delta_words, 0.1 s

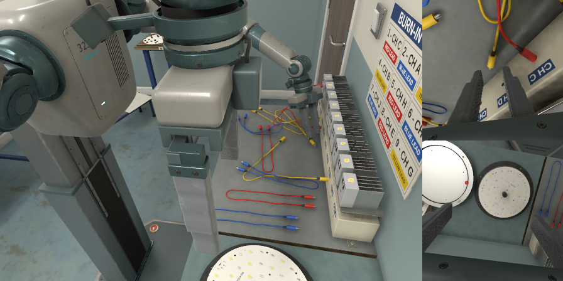R -13 247 215, 0 100 0, 21 0 98, 128. L 334 665 840, 22 91 -36, 85 0 52, 32. Base. Camera 720, -6 62 78, 100 9 0

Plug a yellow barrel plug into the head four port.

R right 0 L right 0 cw 1 B500500500
